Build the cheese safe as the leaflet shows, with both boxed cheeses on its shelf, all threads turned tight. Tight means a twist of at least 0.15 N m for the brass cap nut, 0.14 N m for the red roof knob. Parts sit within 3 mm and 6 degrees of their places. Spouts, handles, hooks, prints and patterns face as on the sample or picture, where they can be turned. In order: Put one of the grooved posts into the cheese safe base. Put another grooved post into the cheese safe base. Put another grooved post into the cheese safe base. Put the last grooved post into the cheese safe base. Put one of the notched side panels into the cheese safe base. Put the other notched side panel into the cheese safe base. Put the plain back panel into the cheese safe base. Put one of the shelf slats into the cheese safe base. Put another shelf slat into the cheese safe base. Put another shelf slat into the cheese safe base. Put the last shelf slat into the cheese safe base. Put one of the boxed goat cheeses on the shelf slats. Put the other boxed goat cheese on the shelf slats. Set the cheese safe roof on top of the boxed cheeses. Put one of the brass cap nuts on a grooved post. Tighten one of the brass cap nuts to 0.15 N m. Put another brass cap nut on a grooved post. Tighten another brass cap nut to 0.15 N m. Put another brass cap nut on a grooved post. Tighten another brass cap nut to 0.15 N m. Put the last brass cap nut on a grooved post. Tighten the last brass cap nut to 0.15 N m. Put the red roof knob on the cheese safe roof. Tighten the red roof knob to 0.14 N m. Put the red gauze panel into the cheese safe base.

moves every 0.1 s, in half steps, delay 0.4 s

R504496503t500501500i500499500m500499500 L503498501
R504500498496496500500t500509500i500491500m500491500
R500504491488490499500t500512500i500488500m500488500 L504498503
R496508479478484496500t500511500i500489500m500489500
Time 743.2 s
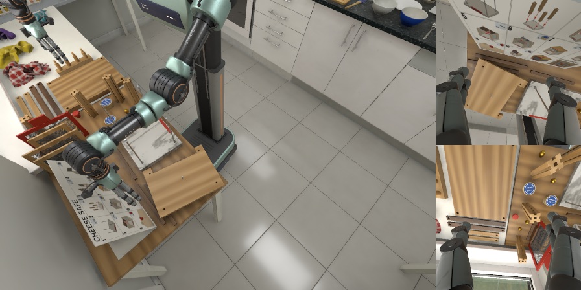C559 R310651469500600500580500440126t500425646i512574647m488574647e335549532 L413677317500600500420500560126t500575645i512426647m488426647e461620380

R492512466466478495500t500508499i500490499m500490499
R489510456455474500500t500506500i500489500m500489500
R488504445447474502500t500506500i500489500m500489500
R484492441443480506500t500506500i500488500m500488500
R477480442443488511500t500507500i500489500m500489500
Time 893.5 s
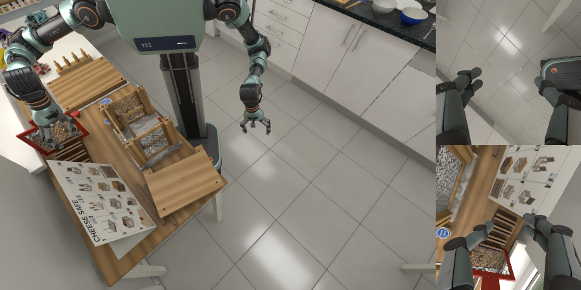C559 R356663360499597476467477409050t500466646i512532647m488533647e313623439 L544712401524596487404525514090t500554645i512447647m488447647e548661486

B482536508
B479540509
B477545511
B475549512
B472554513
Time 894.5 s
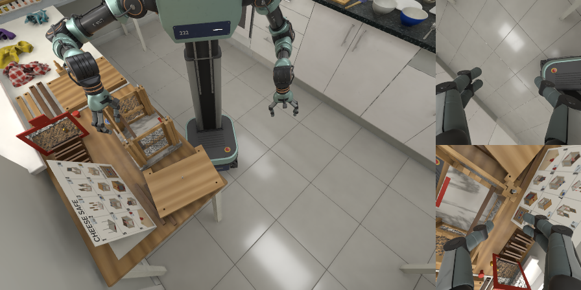C559 R399663377501597476473477407050t500466646i512532647m488533647e349622452 L585712430525596489404526508090t500554645i512447647m488447647e581661513

B468561515
B469561514
B470559514
B472555513
B473552513
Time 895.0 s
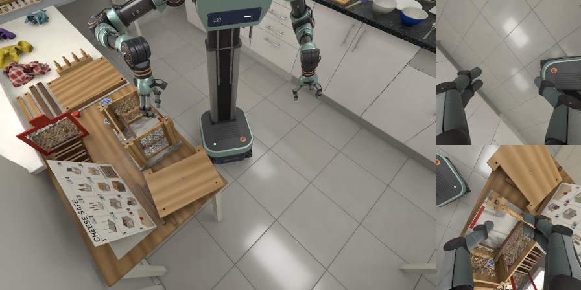C559 R438663395502597476478477405050t500466646i512532647m488533647e382623467 L620712459525596490403525502090t500554645i512447647m488447647e610661541

B476546511
B479542510
B482537509
B485530507
B487524506
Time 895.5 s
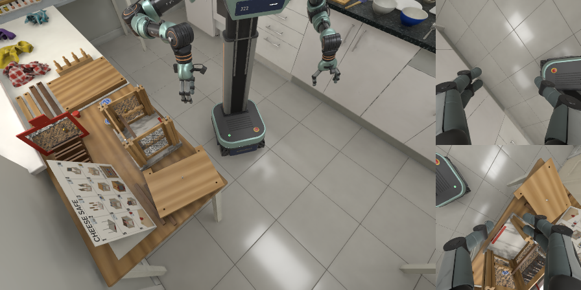C559 R469663412503597476483476404050t500466646i512532647m488533647e413623482 L648713484525596491403525498090t500554645i512447647m488447647e637661568

B491517504
B495511503
hold
hold
hold
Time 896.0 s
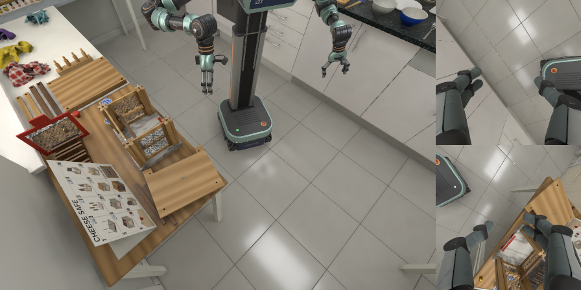C559 R490663425504597476486476404050t500466646i512532647m488533647e431623492 L666713502525596492403525495090t500554645i512447647m488447647e652661585

hold
hold
hold
hold
hold
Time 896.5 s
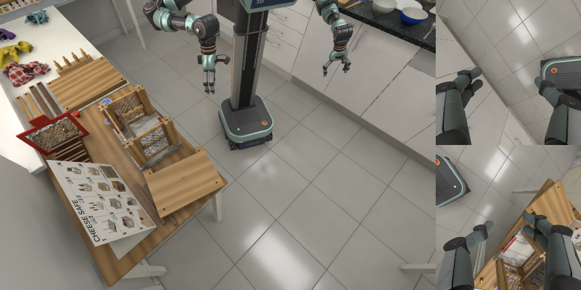C559 R491663425504597476486477404050t500466646i512532647m488533647e434623494 L667712503526596492403525494090t500554645i512447647m488447647e654661587

hold
hold
R499502503 L499502503
R500508504e500510500 L499508503e500510500
R500514504e500520500 L501516502e503518501
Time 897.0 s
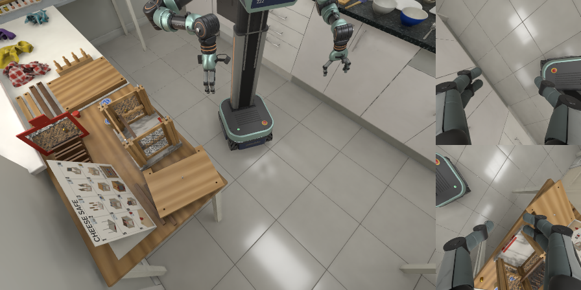C559 R492663425504597476486477404050t500466646i512532647m488533647e434623494 L667712503526596492403525494090t500554645i512447647m488447647e654661587

R501520502e502526499 L501522502e504524500
R500526500e500530500 L501528502e502530499
R501534502e500536500 L499534503e500536500
R500540504e500542500 L499540503e498540501
R500544504e501546502 L501546502e496544500
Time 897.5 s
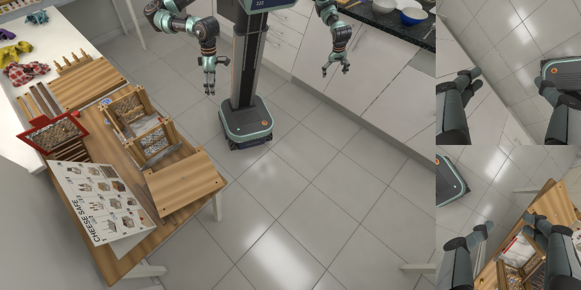C559 R492666425504597476486477404050t500466646i512532647m488533647e434625494 L667715503526596492403525494090t500554645i512447647m488447647e654664587

R499550503e502550504 L501552502e491548500
R501548502e501548502 L501546502e493544499
R501540502e501544502 L501540502e498540501
R499534503e500538500 L501536502e500538500
R499534503e499536498 L499536503e502538499
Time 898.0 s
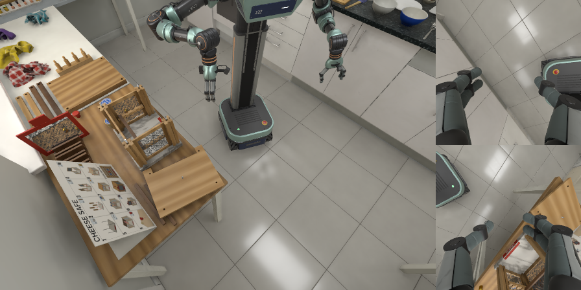C559 R492677425504597476486477404050t500466646i512532647m488533647e434635494 L667727504526596492403525494090t500554645i512447647m488447647e653674588

R499534503e500538500 L499536503e502540499
R501538502e500542500 L501538502e500540500
R501538502e500542500 L501538502e502540499
R501538502e500542500 L500540500e500542500
R499540503e500542500 L500542500e497544499
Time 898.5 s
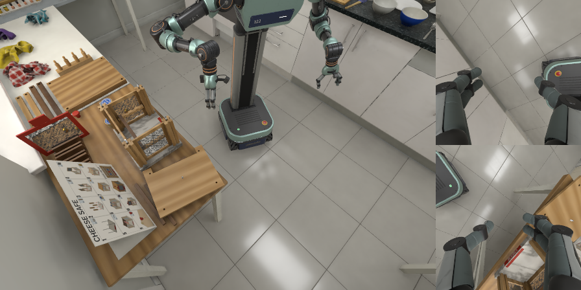C559 R492689425504597476486477404050t500466646i512532647m488533647e434647494 L667738504526596492403525494090t500554645i512447647m488447647e653685588

R499540503e500540500 L499540503e500540500
R499538503e500540500 L499538503e503540501
R501538502e500542500 L501538502e500540500
R501540502e500544500 L501540502e499542498
R501540502e500542500 L501540502e500542500
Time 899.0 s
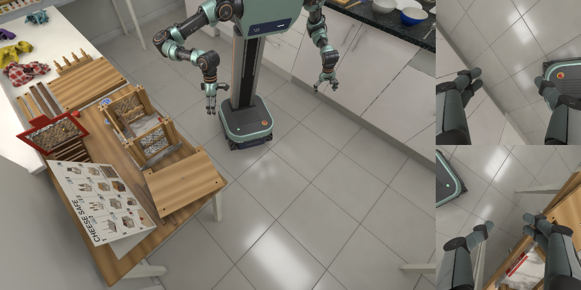C559 R492700425504597476486477404050t500466646i512532647m488533647e434658494 L667750503526596492403525494090t500554645i512447647m488447647e652696587

R499536503e500538500 L500536500e502540499
R499534503e500538500 L499536503e502540499
R501538502e500542500 L499540503e498540501
R501540502e500542500 L501540502e498540501
R499538503e500540500 L501538502e500540500
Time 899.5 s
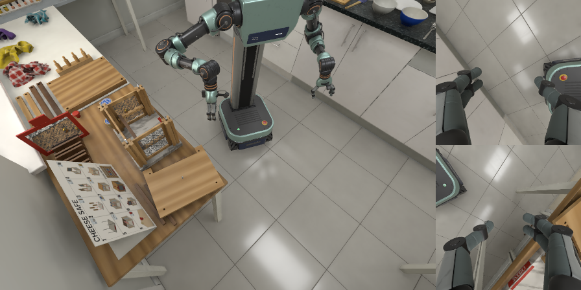C559 R492711425504597476486477404050t500466646i512532647m488533647e434670494 L667761503526596492403525494090t500554645i512447647m488447647e653708587

R499536503e500540500 L500538500e502540499
R501538502e500542500 L500540500e500542500
R501538502e500540500 L501538502e500540500
R499536503e500538500 L499536503e501538502
R499538503e500540500 L499538503e500540500
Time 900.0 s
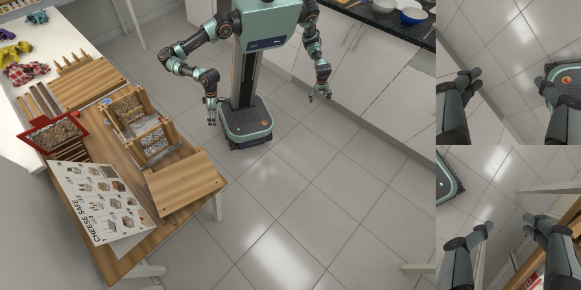C559 R492722425504597476486477404050t500466646i512532647m488533647e434680494 L667772504526596492403525494090t500554645i512447647m488447647e653719588

R501540502e500542500 L501540502e500542500
R501540502e500542500 L501540502e500542500
R501536502e500540500 L500538500e500540500
R499536503e500540500 L500538500e500540500
R499536503e500540500 L501538502e500540500
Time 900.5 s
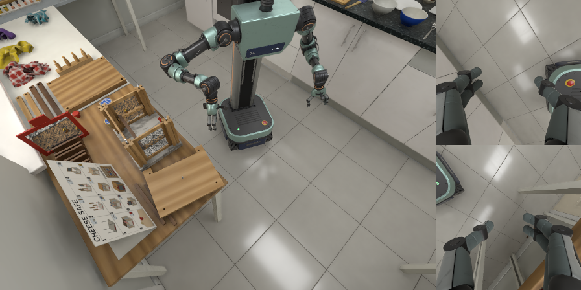C559 R492733425504597476486477404050t500466646i512532647m488533647e434691494 L667783504526596492403525494090t500554645i512447647m488447647e653730588

R499538503e500540500 L499540503e500540500
R501540502e500542500 L499540503e500540500
R501540502e500542500 L500540500e500542500
R501540502e500542500 L500542500e500542500
R500538500e500540500 L501538502e500540500
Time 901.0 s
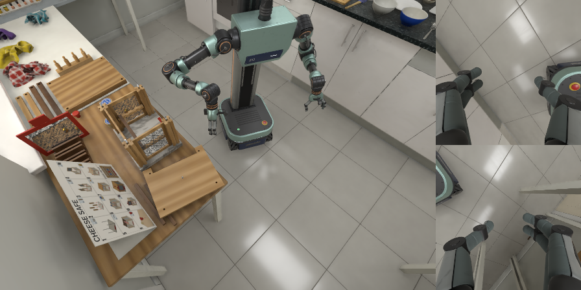C559 R492744425504597476486477404050t500466646i512532647m488533647e434703494 L667794504526596492403525494090t500554645i512447647m488447647e653741587

R498534501e500538500 L501534502e503538501
R499528503e498532496 L501528502e509536500
R501520502e498526496 L501522502e509530500
R501514502e499520498 L500516500e504520500
R499508503 L498508501e500512500
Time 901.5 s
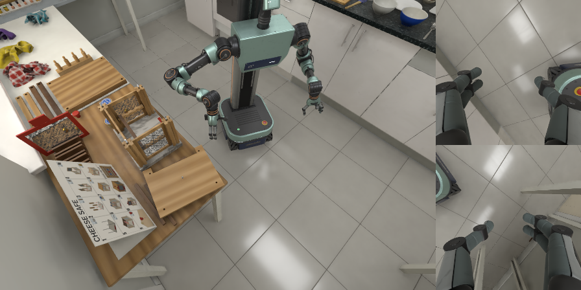C559 R492756425504597476486477404050t500466646i512532647m488533647e434714494 L667805504526596492403525494090t500554645i512447647m488447647e653752587

hold
hold
hold
hold
R500502500 L501504502
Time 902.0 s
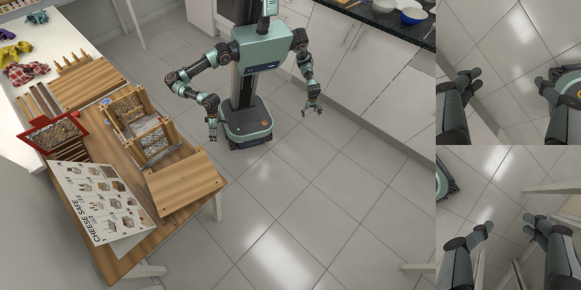C559 R492760426504597476486477404050t500466646i512532647m488533647e434720494 L667810504526596492403525494090t500554645i512447647m488447647e654759587

R501506502e503514501 L501508502e498508501
R501512502e500516500 L500514500e500514500
R501518502e500522500 L500520500e500522500
R499524503e500528500 L500524500e500528500
R499532503e500534500 L499532503e500534500
R501538502e500538500 L499538503e500538500
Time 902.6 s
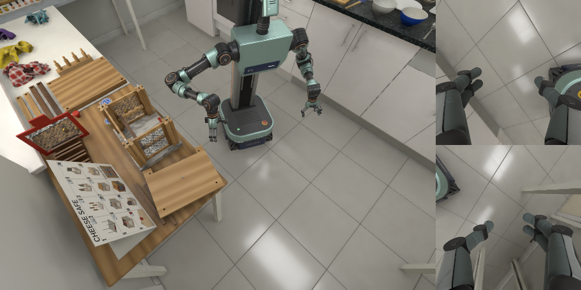C559 R492761425504597476486477404050t500466646i512532647m488533647e434721494 L667811504526596492403525494090t500554645i512447647m488447647e654759587

R500542500e501544502 L500544500e497542499
R500548500e501548502 L500548500e493544499
R499548503e501548502 L501548502e494544501
R499544503e501544502 L501544502e496542502
R501540502e500542500 L501540502e498542501
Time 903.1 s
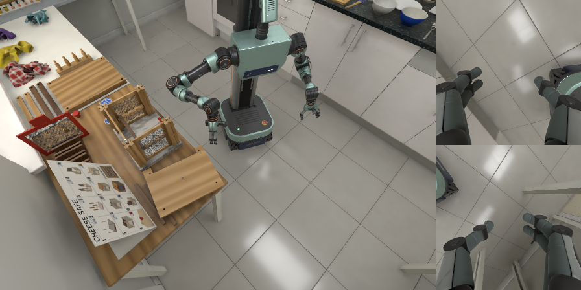C559 R492770425504597476486477404050t500466646i512532647m488533647e434729494 L667819504526596492403525494090t500554645i512447647m488447647e654768587

R501538502e500540500 L500538500e500540500
R501538502e500542500 L500540500e500542500
R501538502e500540500 L500540500e500540500
R500536500e500538500 L501538502e500540500
R498536501e500538500 L499536503e503538501
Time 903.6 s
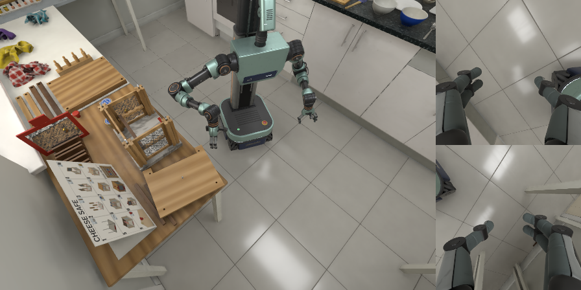C559 R492782425504597476486477404050t500466646i512532647m488533647e434742494 L667832504526596492403525494090t500554645i512447647m488447647e653780588

R499538503e500540500 L498538501e500540500
R501536502e500540500 L500538500e500540500
R501536502e500540500 L500538500e502540499
R500540500e500542500 L501540502e500542500
R500540500e500542500 L501540502e500540500
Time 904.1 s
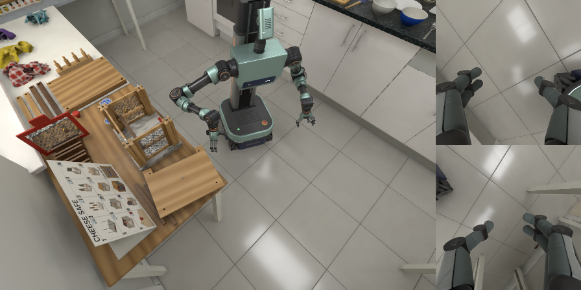C559 R492793425504597476486477404050t500466646i512532647m488533647e434753494 L667843504526596492403525494090t500554645i512447647m488447647e653791588

R501538502e500540500 L500538500e500540500
R499540503e500542500 L500542500e498542501
R499540503e500542500 L500542500e500542500
R500538500e500540500 L501538502e503540501
R500536500e500538500 L500536500e503538501
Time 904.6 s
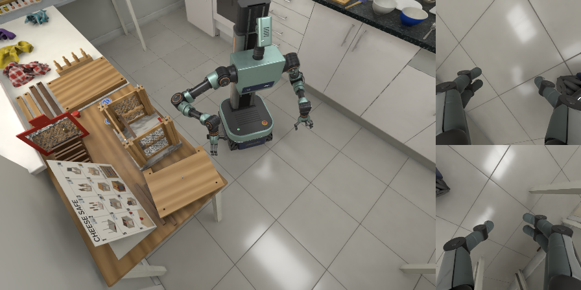C559 R492805425504597476486477404050t500466646i512532647m488533647e434764494 L667854504526596492403525494090t500554645i512447647m488447647e653802588

R501536502e500538500 L498536501e500538500
R501540502e500542500 L498542501e497542499
R500538500e500542500 L501540502e500542500
R498538501e500542500 L501540502e500540500
R499538503e500540500 L500538500e500540500
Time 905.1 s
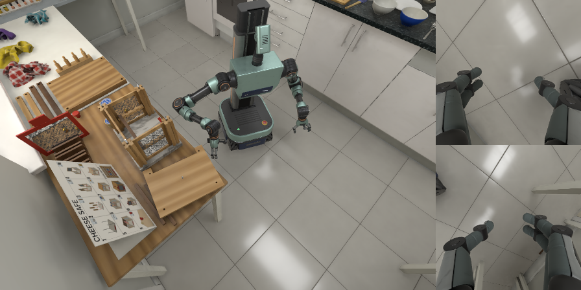C559 R492816425504597476486477404050t500466646i512532647m488533647e434775494 L667865504526596492403525494090t500554645i512447647m488447647e653813587

R501540502e500540500 L500538500e500540500
R501536502e500538500 L500536500e502538499
R500536500e500540500 L500538500e500540500
R500536500e500540500 L500538500e500540500
R500538500e500540500 L500538500e500540500
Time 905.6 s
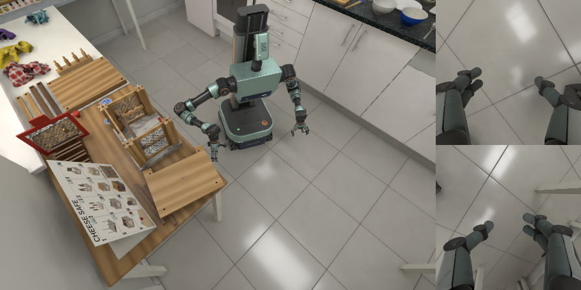C559 R492827426504597476486477404050t500466646i512532647m488533647e434786494 L667877504526596492403525494090t500554645i512447647m488447647e653825588

R501540502e500540500 L500540500e500540500
R501538502e500540500 L500540500e500540500
R500536500e500540500 L501538502e501540502
R500538500e500540500 L501538502e501540502
R499538503e500540500 L500538500e500540500
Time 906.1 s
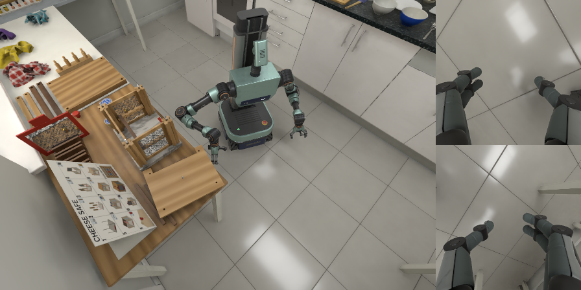C559 R492838425504597476486477404050t500466646i512532647m488533647e434797494 L667887504526596492403525494090t500554645i512447647m488447647e653835587

R499538503e500538500 L500538500e500540500
R500534500e500536500 L500536500e502538499
R500530500e499534498 L500532500e504536500
R500524500e498530496 L500526500e509534500
R501518502e499524498 L500518500e507526501
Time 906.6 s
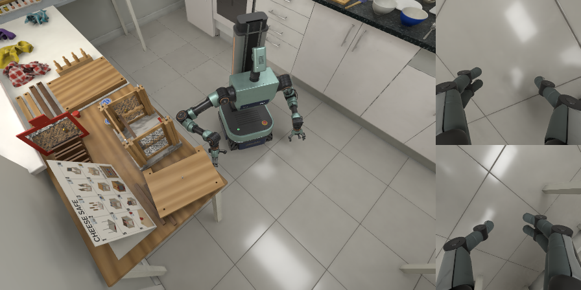C559 R492849426504597476486477404050t500466646i512532647m488533647e434808494 L668898504526596492403525494090t500554645i512447647m488447647e653846587

R501510502e500514500 L500510500e503514501
R500504500 L498506501e498506501
hold
hold
hold
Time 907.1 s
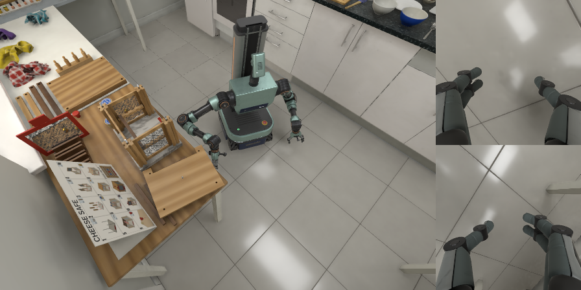C559 R492857426504597476486477404050t500466646i512532647m488533647e434817494 L668907504526596492403525494090t500554645i512447647m488447647e654856587

B501498500
B505492500
B509485501
R498502501 B513478501
B517472501
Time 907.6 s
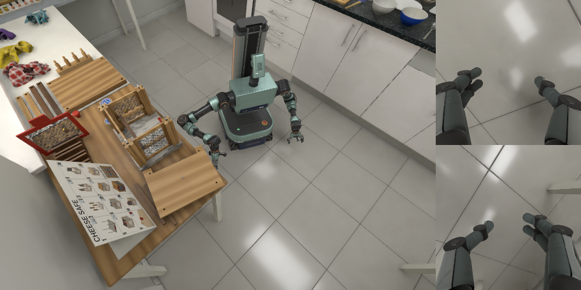C559 R492858425504597476486477404050t500466646i512532647m488533647e434818494 L667907504526596492403525494090t500554645i512447647m488447647e654856587

B521466501
B524461502
B527456502
B529452502
B531448502
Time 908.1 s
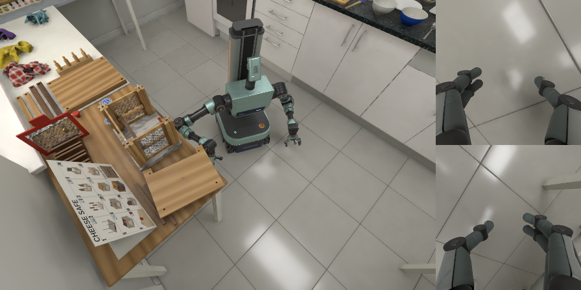C559 R483858416504597476487476404050t500466646i512532647m488533647e427817486 L659908495526596492403525494090t500554645i512447647m488447647e647857580

B534444502
B535442502
B536441503
B537439503
B537439502
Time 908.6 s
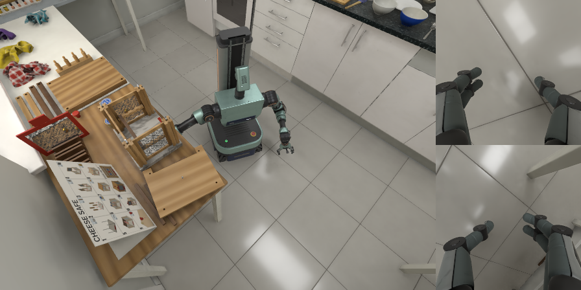C559 R464858393504597476487477404050t500466646i512532647m488533647e407817464 L638907473526596492403525493090t500554645i512447647m488447647e627857559

B535442502
B534443502
B533445502
B532447502
B530452502
